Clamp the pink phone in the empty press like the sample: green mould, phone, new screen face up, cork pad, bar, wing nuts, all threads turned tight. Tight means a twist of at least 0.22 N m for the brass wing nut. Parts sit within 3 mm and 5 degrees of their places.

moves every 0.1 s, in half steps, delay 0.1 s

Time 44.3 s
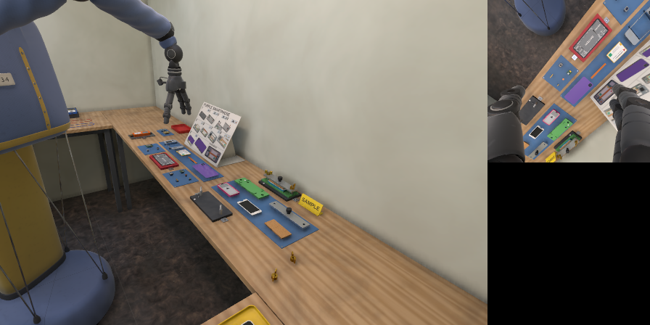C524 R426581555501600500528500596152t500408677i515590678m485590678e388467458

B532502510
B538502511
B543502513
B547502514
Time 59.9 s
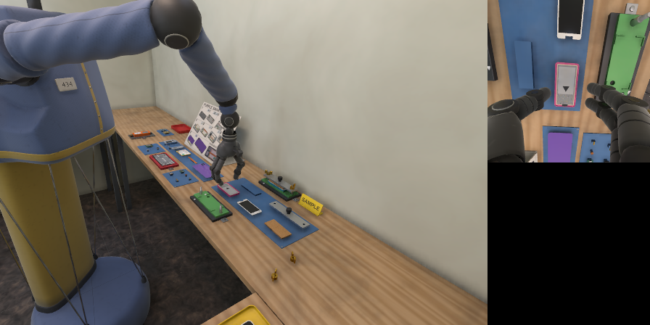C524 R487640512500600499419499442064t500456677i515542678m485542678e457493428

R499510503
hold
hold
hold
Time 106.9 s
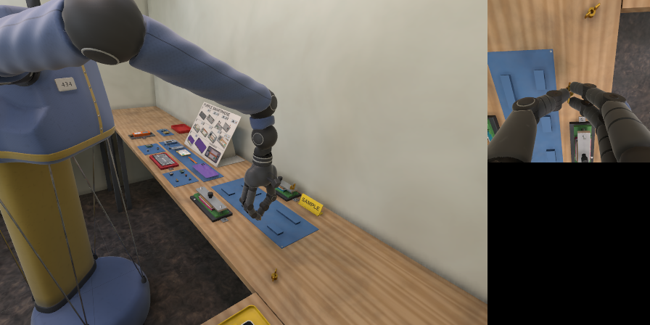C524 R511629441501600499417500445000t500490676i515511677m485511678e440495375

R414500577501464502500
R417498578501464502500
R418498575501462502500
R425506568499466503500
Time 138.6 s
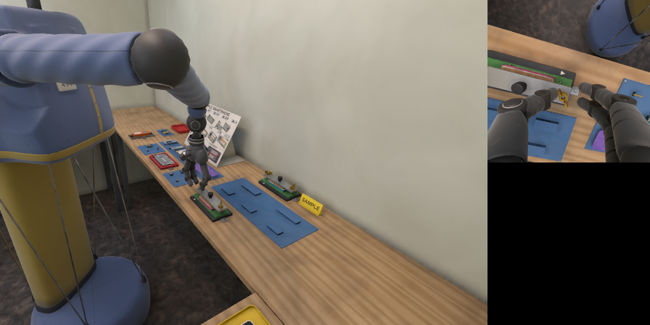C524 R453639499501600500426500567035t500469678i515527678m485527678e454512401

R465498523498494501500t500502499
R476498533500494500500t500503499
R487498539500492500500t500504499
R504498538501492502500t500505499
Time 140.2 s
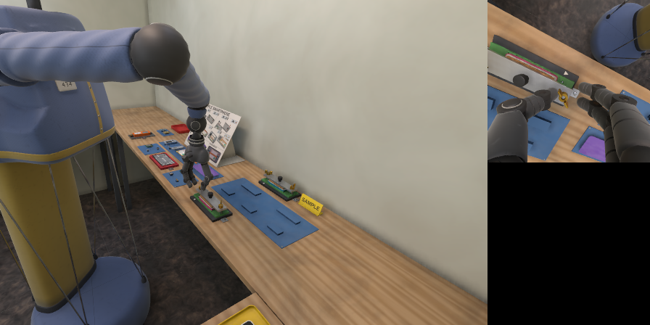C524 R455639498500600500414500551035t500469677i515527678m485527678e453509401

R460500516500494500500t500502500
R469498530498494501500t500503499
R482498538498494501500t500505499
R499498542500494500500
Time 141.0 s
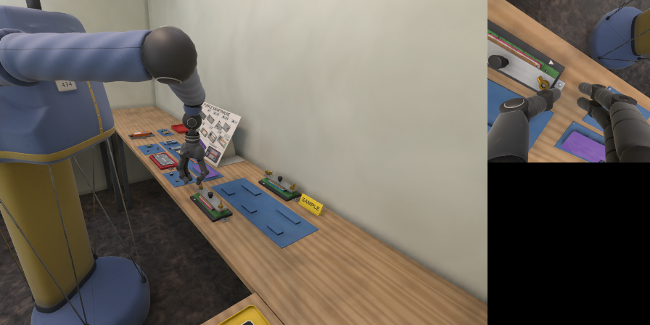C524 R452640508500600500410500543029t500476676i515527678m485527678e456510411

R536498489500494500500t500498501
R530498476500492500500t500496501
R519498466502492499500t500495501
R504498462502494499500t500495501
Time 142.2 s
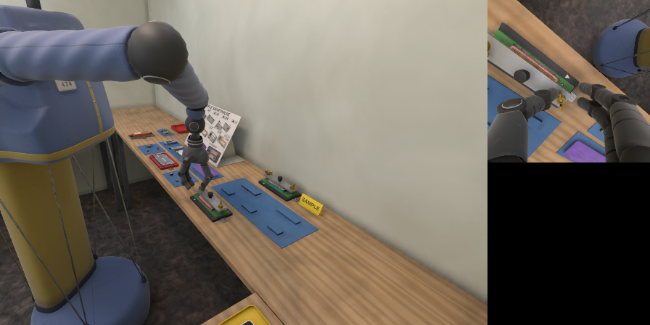C524 R456640497500600500406500533033t500471677i515527678m485527678e453508401

R520498520
hold
R502496506
hold
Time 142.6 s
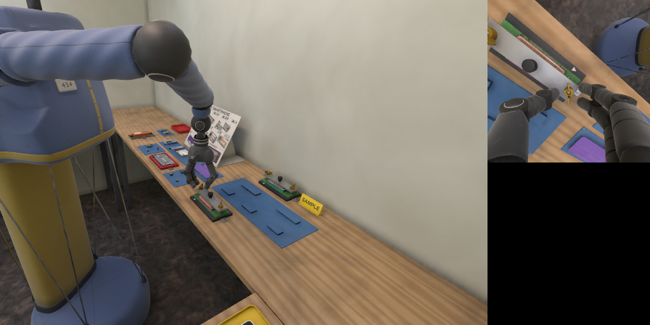C524 R459639500499600500406500533032t500472677i515527678m485527678e454508403

R498498501
hold
hold
Rt500506500i500495500m500494500
hold
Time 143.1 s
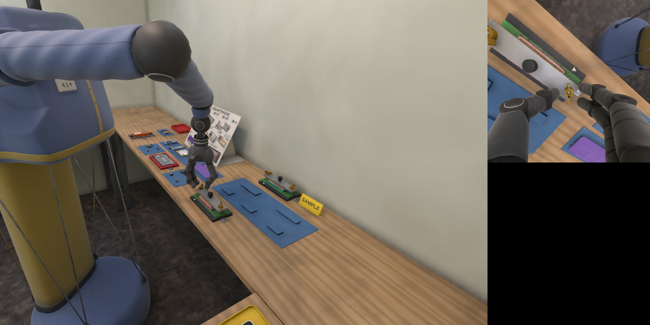C524 R459639500500600500406500533032t500472677i515527678m485526678e454508403

Rt500507500i500495500m500494500
Rt500506500i500495500m500494500
Rt500506500i500495500m500494500
Rt500506500i500495500m500494500
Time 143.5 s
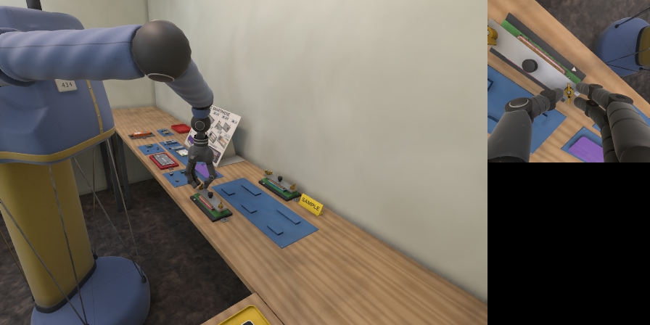C524 R459639500500600500406500533016t500481677i515520678m485519679e454508403

Rt500506500i500495500m500494500
Rt500501499i500495500m500494500
Ri500495500m500494500
Ri500495500m500499499
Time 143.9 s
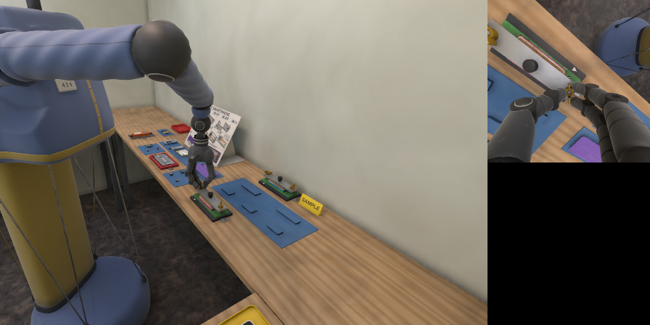C524 R459639500500600500406500533007t500484677i515514678m485513679e454508403

Ri500494500
Ri500498500m500497499
Rt500509497i500494497m500490497
Rt500518492i500488493m500483493
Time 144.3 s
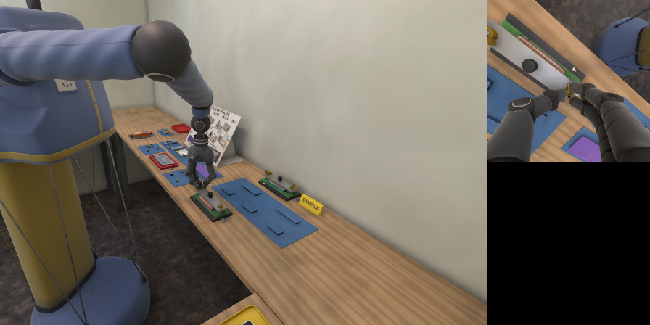C524 R459639500500600500406500533005t500484677i515510679m485513679e454508403

Rt500523488i500483491m500479490
Rt500517491
R501498502500522500500m500480491
R501498502500560500500
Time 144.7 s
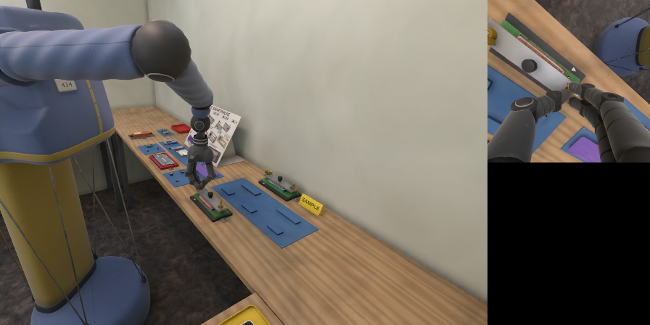C524 R459639500500600500406500534000t500491674i515508677m485510678e454508403

R501498502499588498500e499526491
R499498503497598499500
R499498503498598501500
R499498503500598500500e497530488
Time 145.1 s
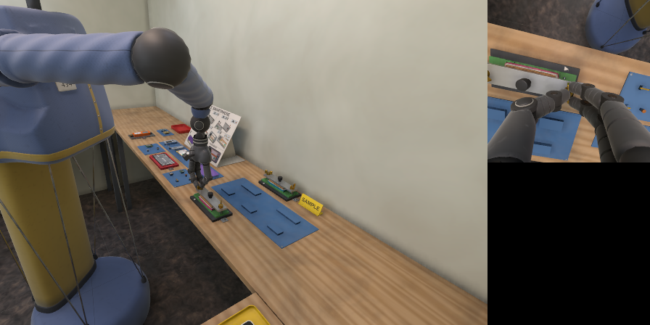C524 R459639500500600499443500582000t500491674i515508677m485510678e454514401

R498498501499600498500
R497498502499598498500
R498498504498590501500e499508496
R497500502498572501500e502474511
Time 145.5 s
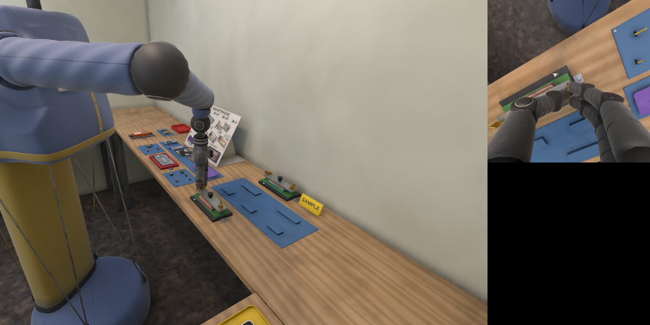C524 R459639500500600500510500599000t500491674i515507677m485512679e453518400

R497500502497554499500i500487494m500477489
R497500502499540498500
R497500502500528500500
Ri500489495
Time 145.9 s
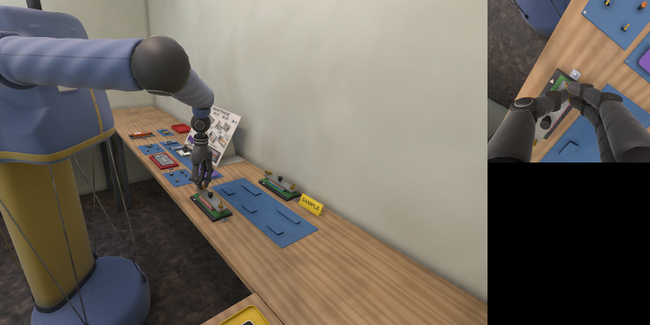C524 R459639500500600500544500590000t500490674i515506676m485513679e454516400

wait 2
Rt500509496i500495498m500487495
Rt500501500i500500499m500499500
Rt500499500i500502500m500501500
Rt500497500i500503500m500502500
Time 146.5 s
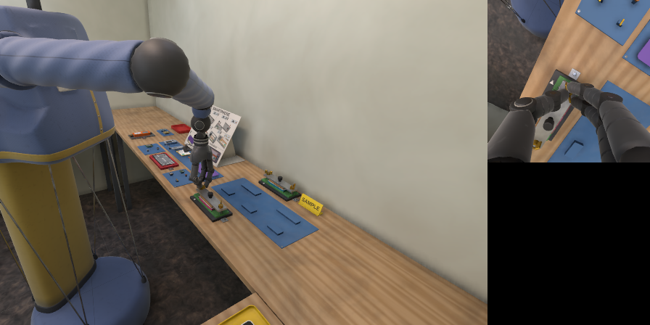C524 R459639499500600500547500588000t500489675i515507676m485516680e454516400

Rt500496500i500504500m500503499
Rt500491501i500511501m500508499
Rt500480501i500519501m500515498
Rt500481501i500518501m500513499
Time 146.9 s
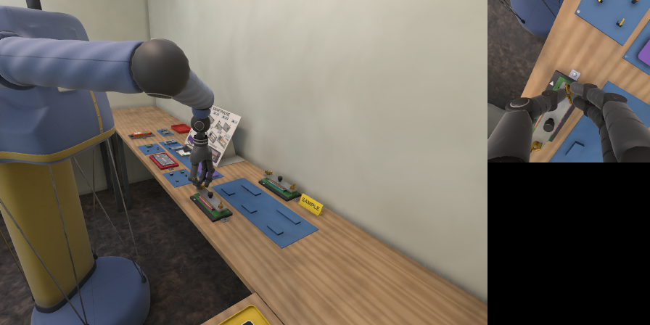C524 R459640500500600500548500588021t500477676i515518677m485524679e454516400

Rt500490501i500512501m500507500
Rt500499501m500502500
R499490503e500478500
R499474503t500501500i500502500e499446510
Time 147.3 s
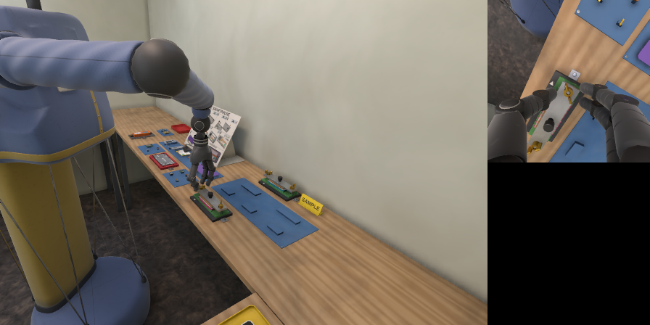C524 R459639500500600500548500588039t500468677i515529678m485531678e454515401

R499450503i500501500e497430509
R497426502e491428497
R498404501
R498396501
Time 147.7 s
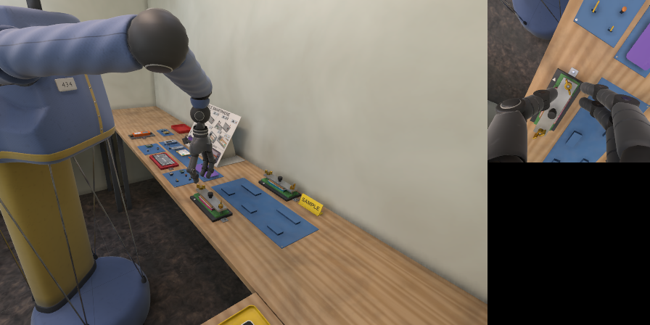C524 R459628500500600500548500588040t500468677i515530678m485531678e453503402

R499406503e484432494
R499428503e482418502
R499454503e486434507
Re492468503
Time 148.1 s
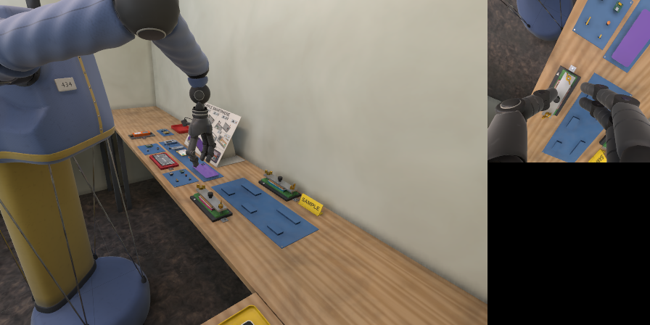C524 R459611500500600500547500588040t500468677i515530678m485531678e449487401

hold
hold
hold
hold
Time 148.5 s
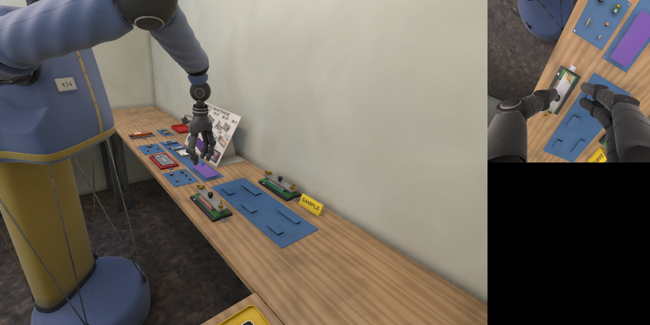C524 R459610499500600500547500588040t500468677i515530678m485531678e448483401

hold
hold
hold
hold
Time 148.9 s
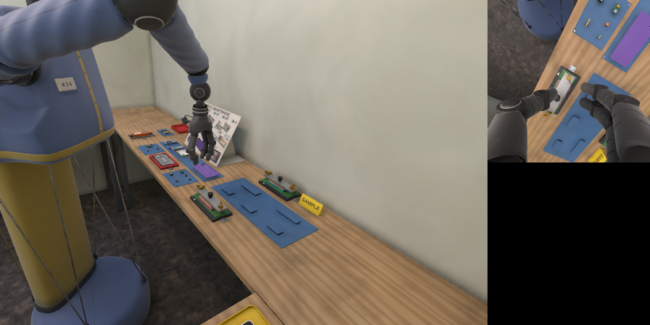C524 R459610500500600500547500588040t500468677i515530678m485531678e448483402

hold
hold
hold
hold
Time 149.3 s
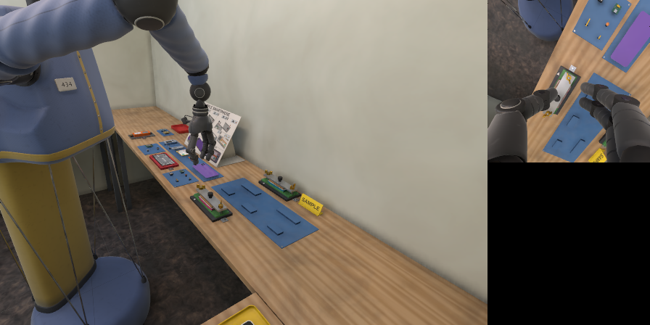C524 R459610499500600500547500588040t500468677i515530678m485531678e448483401

hold
hold
hold
hold
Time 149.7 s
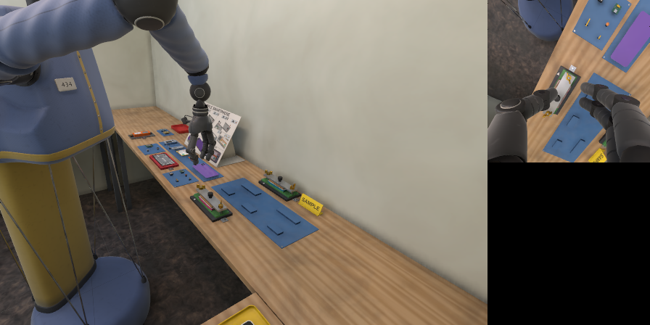C524 R459610499500600500547500588040t500468677i515530678m485531678e448483401

done
